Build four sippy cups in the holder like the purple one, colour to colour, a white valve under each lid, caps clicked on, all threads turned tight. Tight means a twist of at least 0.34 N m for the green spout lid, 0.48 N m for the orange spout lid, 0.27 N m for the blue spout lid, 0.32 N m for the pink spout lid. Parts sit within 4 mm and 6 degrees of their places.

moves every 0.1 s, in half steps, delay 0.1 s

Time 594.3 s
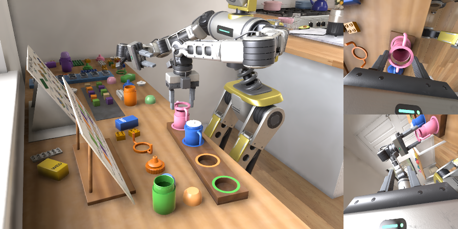C525 R482581552566501425520596518034e488589651 L511613506500600500596500530063e560549454

hold
hold
hold
L500502500500498500500
L500504500500496500500
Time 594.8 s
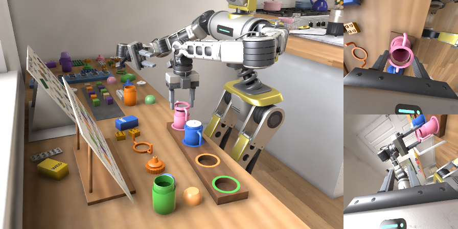C525 R482581552566501425520596518034e488589651 L511613506500600500595500530063e560549454

L500504500500494500500
L500504500500494502500
L502504502500494502500
L502504502502494500500
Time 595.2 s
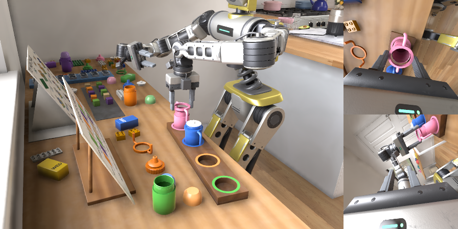C525 R482581552566501425520596518034e488589651 L511614506499600500594501534063e561549454

L500504500502494500500
L500504500
L502506500500496500500
L502510500
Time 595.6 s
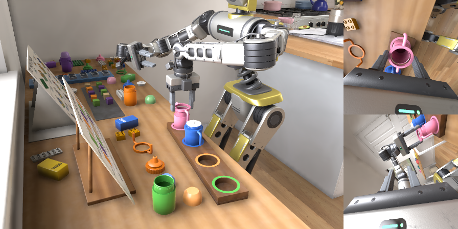C525 R482581552566501425520596518034e488589651 L511615506499600501593500537063e561550454

L500510500
L498510500
L498510500
L500510500
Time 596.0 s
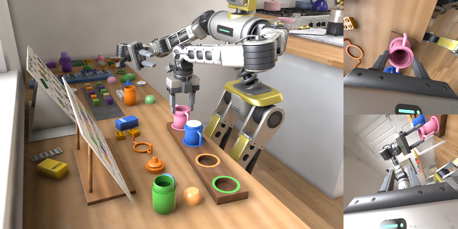C525 R482581552566501425520596518034e488589651 L511617506499600501592500538063e561551454

L502510500
L502510500
L500510500
L500510500
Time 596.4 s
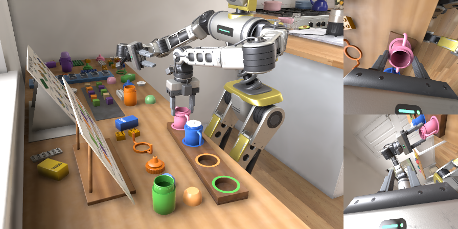C525 R482581552566501425520596518034e488589651 L511619506499600501592500538063e561552454

hold
hold
L498500500500500500513
hold
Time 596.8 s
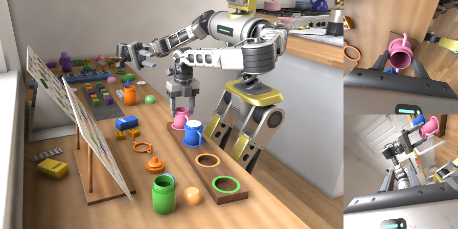C525 R482581552566501425520596518034e488589651 L511620506499600501592500538063e561553454

hold
hold
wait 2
R494506517509500509500 L502476500
R486512534521500519500 L498448502
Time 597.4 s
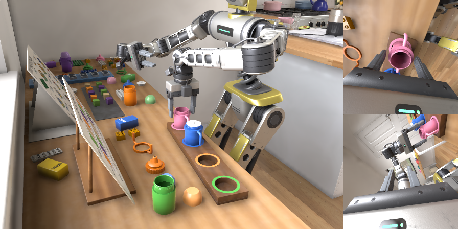C525 R482581553566504425517596521034e488588652 L511618506499600501592500538076e561552454

R481516551532498528500 L486430518503496504500
R476520562541498535500 L471428536505490505500
R471522570544500539500 L451446559509486505500e449474529
R471522572544500539500 L438468577511482507496e437480539
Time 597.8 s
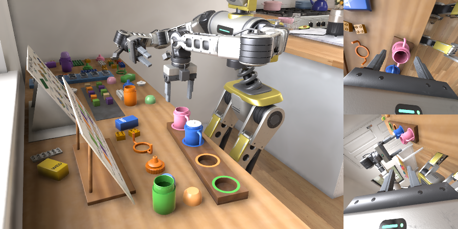C525 R477585564562536431497590544034e486580657 L506605512496600504590502543076e558547455

R469522573544500539500 L431482586513480510500
R468518575544500541500 L429488586513480510500
R468516575544500541500 L429496586513482510500
R468516575544500539500 L429504586512480511500
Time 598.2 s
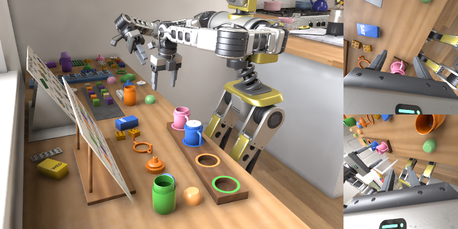C525 R469590583542577452470562573034e487567665 L489601533488598513582503557072e540546469

R467516573543500537500 L429508584513480510500e445506560
R469512571541500535500 L429514584513480510500
R475508556532498528500 L430518582512480511500
R483506537521498519500 L430522582512482511500
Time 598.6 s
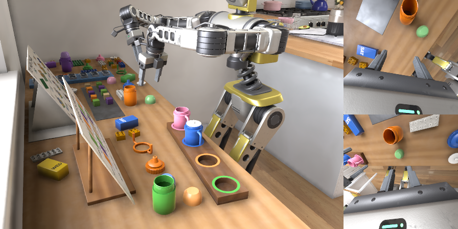C525 R463592597520595478459529586034e488562668 L474604552479596519572502569072e528548483

R492504517512500511500e503488506 L432524580513482510500
L437524573512482511500
R500500500 L451520557509486509500
L465514539507490507500
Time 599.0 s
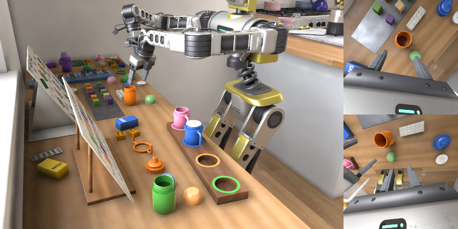C525 R462593600515597483457522588034e488561669 L461609568470592524563500578072e521554497

L482508517
hold
hold
L500500500
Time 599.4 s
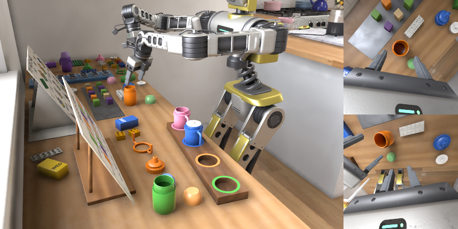C525 R462593600515597483457522588034e488561669 L458609570468591524561500579072e520555500

hold
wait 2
L492520503
L483540508
L480554515
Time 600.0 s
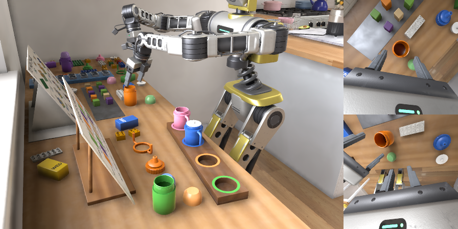C525 R462593600515597483457522588034e488561669 L457614571468592524561500579072e520557502

L480556517e494528533
L484546514e496522529
L489532508e498518518
L494516503e499508508
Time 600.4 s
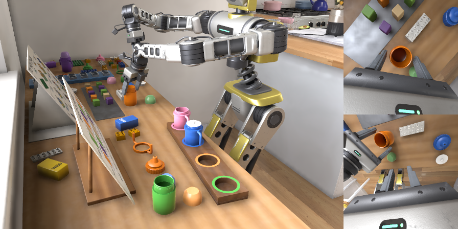C525 R462593600515597483457522588034e488561669 L453623574468592524561500579072e519562507

hold
hold
hold
L500500500500500500460
L500500500500500500460
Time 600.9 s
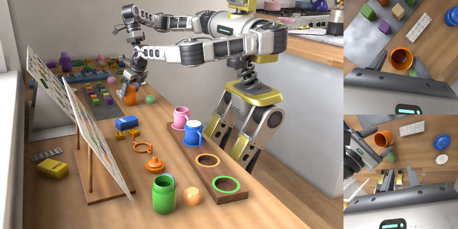C525 R462593600515597483457522588034e488561669 L453624574468591524561500579072e519563508

L500500500500500500460
L500500500500500500490
L500500500500500500490
L500500500500500500490
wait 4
L500478500
L500450500
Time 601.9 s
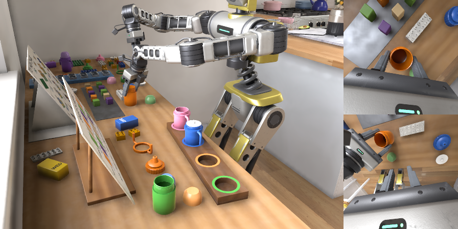C525 R462593600515597483457522588034e488561669 L453624574468591524561500579057e519563508

L507426495
L515412488500498500500
Re500498500 L524412469502488500500e510444456
L534420451502476498500
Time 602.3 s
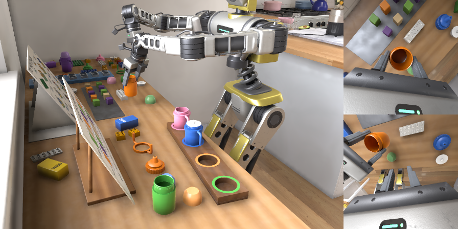C525 R462593600516597483457522588034e488561669 L455607572467591524559500580057e520552502

L542434434500468498500
L544450423500462500500
L547466417500462500500
L551478412500466498500e543474430
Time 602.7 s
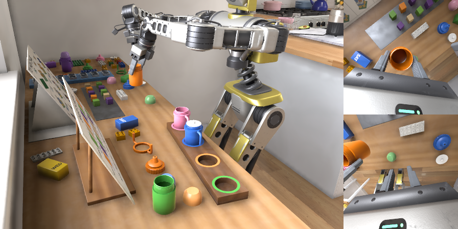C525 R462593600515597483457522588034e488560669 L463595559463591517541500591057e525545490

L552486408500468498500e549480429
L554492408500470498500e555486430
L554498408500472500500
L554502408498472500500
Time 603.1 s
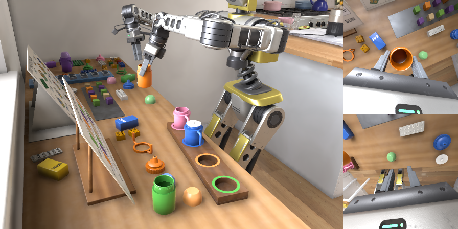C525 R462593600516597483457522588034e488560669 L474590539460591507517500598057e535540475

L554502408498472498500
L554500408500474498500
L554500408500474498500e578500447
L554502410500474498500e579502455
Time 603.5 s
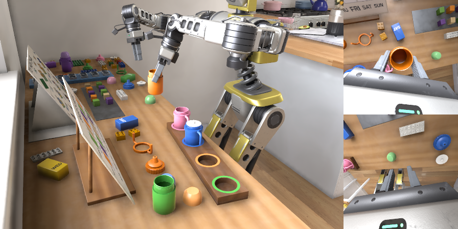C525 R462593600516597483457522588034e488560669 L488590517459591498494500600057e555541458

L554502410500474500500e585502460
L554500410500474500500e588506466
L554500410500474498500
L554502410500472498500
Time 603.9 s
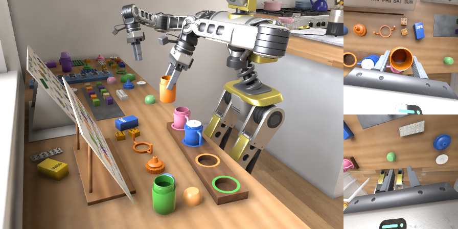C525 R462593600516597483457522588034e488560669 L499590499460591491477500597057e570541451

L554504410498472500500
L555506412498472500500
L555514412500470498500
L553522412500468498500
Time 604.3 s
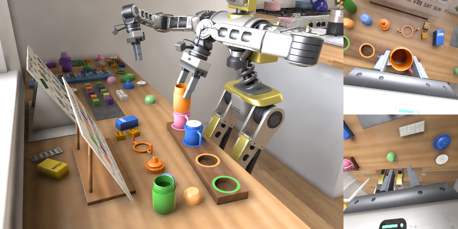C525 R462593600515597483457522588034e488560669 L512592477464591481454500589057e595547448

L553530414500466500500
L552536418500466500500
L548544423498466500500
L541548432498466500500
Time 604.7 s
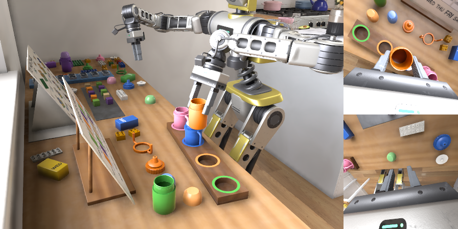C525 R462593600515597483457522588034e488560669 L524599458470592473433500574057e610552450

L532542449500474500500
L522530469500482500500
L510514487500490500500
L503504496
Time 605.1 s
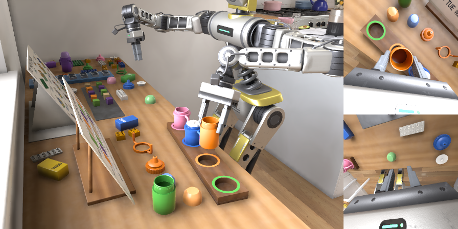C525 R462593600515597483457522588034e488560669 L530607449475591468421500562057e614553451

hold
hold
hold
L496518497
L493534493
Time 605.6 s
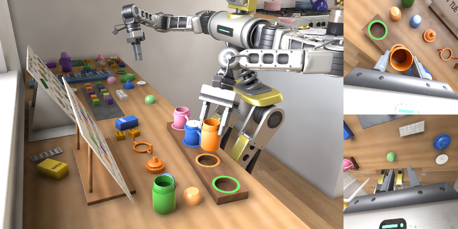C525 R462593600515597483457522588034e488560669 L531607448476591468421500561057e614553451

L495542493
L495540495
L497536496
L500532498
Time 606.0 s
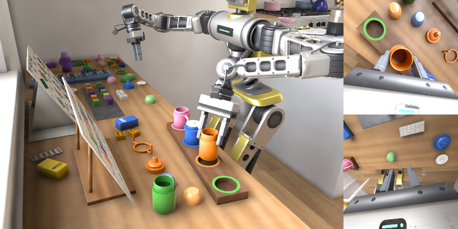C525 R462593600515597483457522588034e488560669 L529617446476592468421500561057e612554450

L500526500
L500520500
L500510502
L500502500500500500517
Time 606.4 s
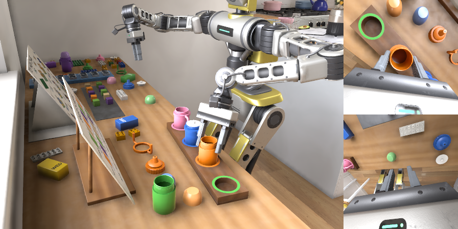C525 R462593600515597483457522588034e488560669 L529622446476591468421500561057e611555450

L500500500
hold
hold
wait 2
L505480507
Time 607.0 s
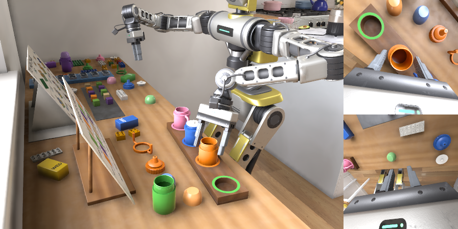C525 R462593600515597483457522588034e488560669 L529622446476591468421500561074e611555450

L510458515
L512436517
L507426509
L485438478
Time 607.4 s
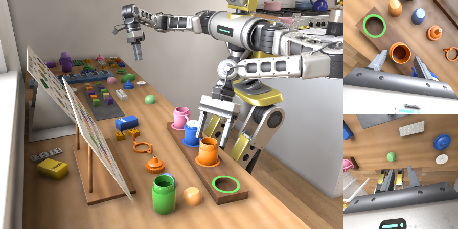C525 R462593600515597483457522588034e488560669 L531614449476591468421500561074e614554451

L460460445
Re498500500 L448478426e458488487
L445488423
L445496421
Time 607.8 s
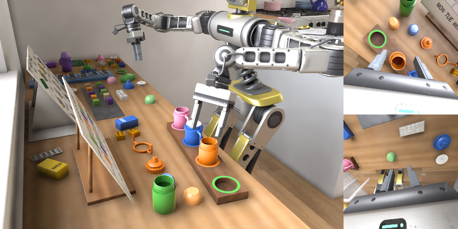C525 R462593600515597483457522588034e488560669 L524604439476592468421500561074e609552449

L445508423
L443514423
L445518425
L448520428
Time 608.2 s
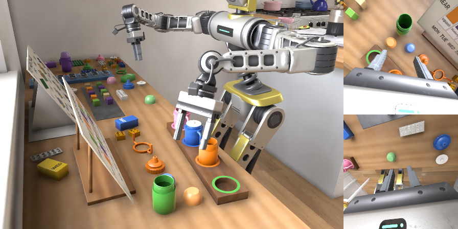C525 R462593600515597483457522588034e488560669 L512604422476592468421500561074e597550448

L453522434
L463518449
L475514467
L490508483
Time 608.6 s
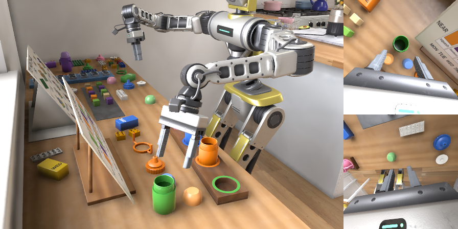C525 R462593600515597483457522588034e488560669 L501609407476592468421500561074e581552448

L497504494
hold
hold
hold
L497520492e494502499
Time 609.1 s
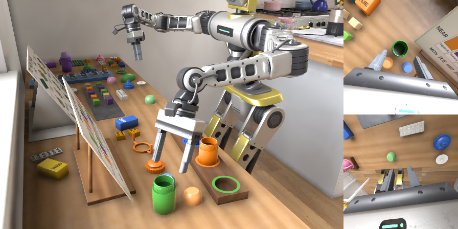C525 R462593600515597483457522588034e488560669 L500609405476591468421500561074e581552448

L494540485e486508504
L487554480500500502500e476516505
L487558480
L488546483
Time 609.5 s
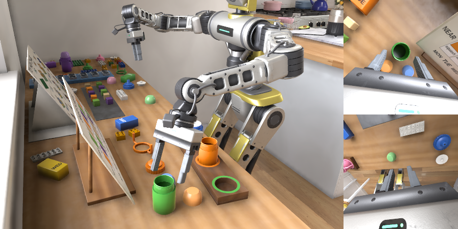C525 R462593600515597483457522588034e488560669 L499617402475591468421500561074e577554449

L490532489
L495516495
hold
hold
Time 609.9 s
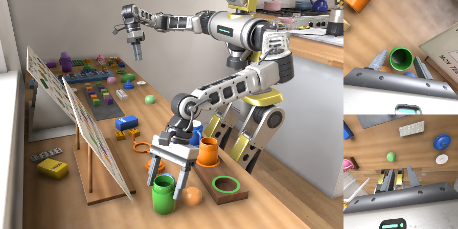C525 R462593600515597483457522588034e488560669 L497625400475591468421500561074e573558450

L500500500500500500460
L500500500500500500460
L500500500500500500460
L500500500500500500490
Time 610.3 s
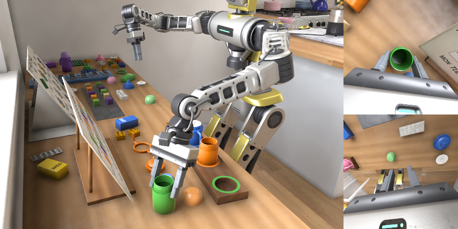C525 R462593600515597483457522588034e488560669 L497625400475591468421500561057e573558450

L500500500500500500490
L500500500500500500490
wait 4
R493502521502506500500 L500476500
R484502545502512500500 L500448500
R477504568504516501500 L505424507
R470508581506520503500 L510416513
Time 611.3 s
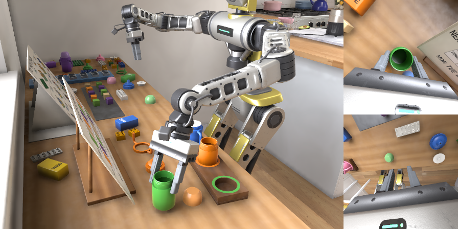C525 R460593604515597483461521590034e490560672 L497619400475591468421499561057e574556450

R466512589506522503500 L512428515
R466516593506524503500 L510452513
R466518593508524503500 L507478507
R466520591508524503500
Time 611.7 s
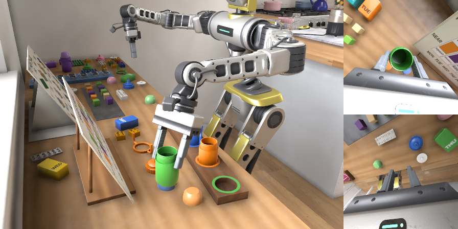C525 R453596624510598485477517596034e498558680 L499604403475591468421500561057e579551448

R468522589506524503500 L500500500
R468524591506522503500
R468526591508522501500
R468530589508524501500
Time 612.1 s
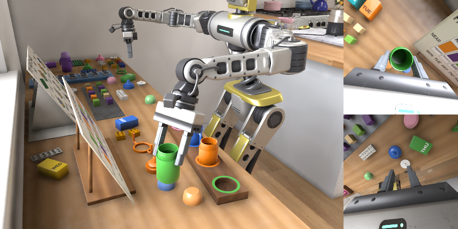C525 R445601647506599490496510599034e505556685 L499603403475591468421500561057e580550448

R467532587508524503500
R467534587507522505500
R469536587506522503500
R469536587508522503500
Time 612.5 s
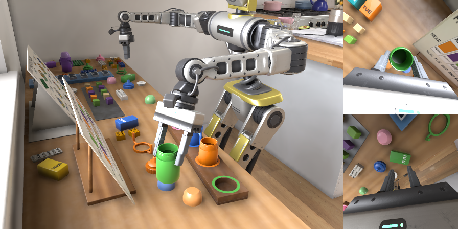C525 R438608666503600494514505599034e506556686 L499603403475591468421500561057e580551448

R470538581506520503500
R474536574506518503500
R479528555506514501500
R487520536504510501500
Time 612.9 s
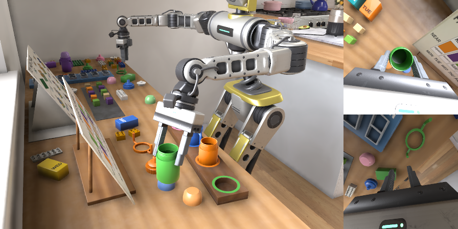C525 R432616682501600498527502596034e504558684 L499603403475591468421500561057e580551448

R492510517
hold
hold
hold
